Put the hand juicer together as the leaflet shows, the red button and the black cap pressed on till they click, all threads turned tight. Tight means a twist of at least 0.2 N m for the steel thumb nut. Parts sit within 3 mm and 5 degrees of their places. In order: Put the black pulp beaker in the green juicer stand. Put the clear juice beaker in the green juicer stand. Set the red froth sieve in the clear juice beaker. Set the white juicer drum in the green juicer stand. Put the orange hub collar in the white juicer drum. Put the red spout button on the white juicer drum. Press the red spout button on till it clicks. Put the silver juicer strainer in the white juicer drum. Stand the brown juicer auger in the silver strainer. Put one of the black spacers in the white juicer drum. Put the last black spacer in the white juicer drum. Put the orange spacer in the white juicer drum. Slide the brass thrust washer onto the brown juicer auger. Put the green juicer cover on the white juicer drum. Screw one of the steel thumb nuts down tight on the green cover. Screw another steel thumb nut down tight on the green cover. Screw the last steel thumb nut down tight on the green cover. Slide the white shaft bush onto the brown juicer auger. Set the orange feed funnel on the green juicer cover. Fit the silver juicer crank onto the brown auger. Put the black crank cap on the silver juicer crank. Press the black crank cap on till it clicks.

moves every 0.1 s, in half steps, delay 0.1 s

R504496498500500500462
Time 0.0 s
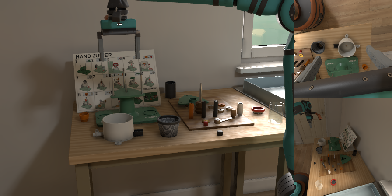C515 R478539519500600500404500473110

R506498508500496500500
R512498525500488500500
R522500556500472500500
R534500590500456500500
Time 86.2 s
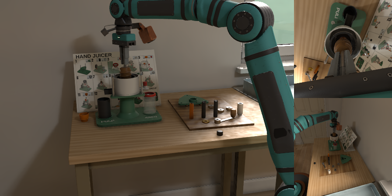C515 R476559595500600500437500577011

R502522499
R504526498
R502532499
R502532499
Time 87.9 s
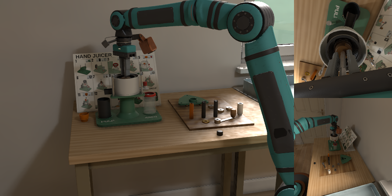C515 R476569595500600500437500577020

R504440498
R502406499
R510380498
R524368495
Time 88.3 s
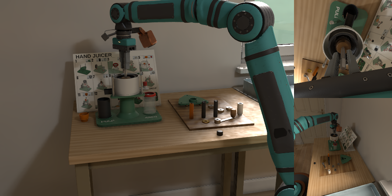C515 R477560595500600500437500577020

R551388491500502500512
R585430488
R611480487
R630518485500502500500
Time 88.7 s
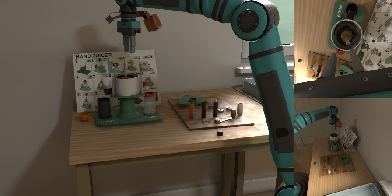C515 R487544594500600500437500578032

R635542482
R640554482500504500500
R640558482
R638560483
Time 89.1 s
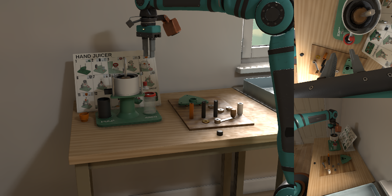C515 R506551592500600500438500579032

R637562482500502500500
R635564482
R635566482502504499500
R636566484
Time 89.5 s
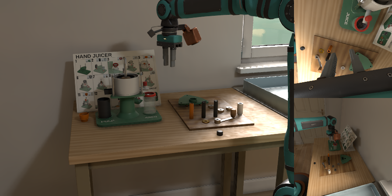C515 R527561589499600499439500579032

R635568482
R635568482499502498500
R634570483499502498500
R634570483
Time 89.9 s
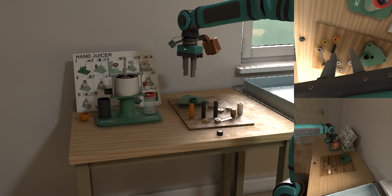C515 R548573587499600500440500580032

R629574483502502499500
R623578484502502499500
R600576486
R566568491
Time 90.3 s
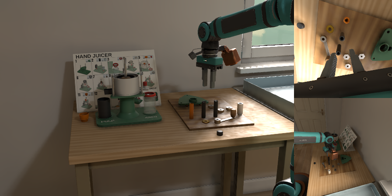C515 R569585584499600500441500581032

R535550495501502497500
R516528497
hold
R504502498500500500500
